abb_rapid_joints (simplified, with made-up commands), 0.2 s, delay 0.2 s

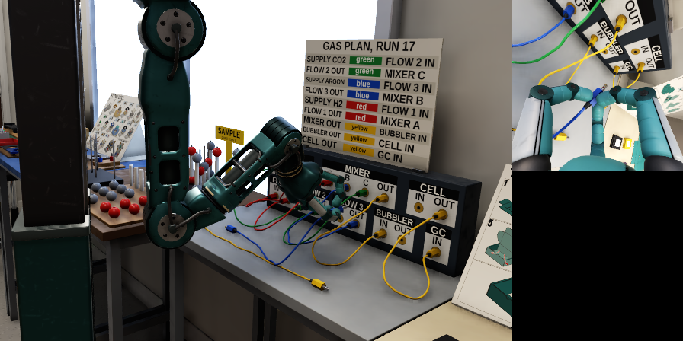R joints 0 -7 140 31 -102 58, 452 49 136, 80 -4 -60, 31 -84 46, 10, tips 0 -17 137, 6 4 132, -13 8 137. Torso joints 725. Base. Camera -50 -882 456, 31 93 -22, 95 -31 3
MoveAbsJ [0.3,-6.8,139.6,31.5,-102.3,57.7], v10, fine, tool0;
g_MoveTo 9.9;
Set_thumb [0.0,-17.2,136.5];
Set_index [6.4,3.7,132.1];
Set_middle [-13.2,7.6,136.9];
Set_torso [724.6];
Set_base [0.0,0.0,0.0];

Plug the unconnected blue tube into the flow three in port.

MoveAbsJ [-15.5,-7.8,135.1,28.3,-96.4,52.8], v400, fine, tool0;
g_MoveTo 0.0;
Set_thumb [0.0,-10.4,132.3];
Set_index [6.4,3.7,133.0];
Set_middle [-5.1,0.6,129.0];
Set_base [0.2,0.0,0.0];
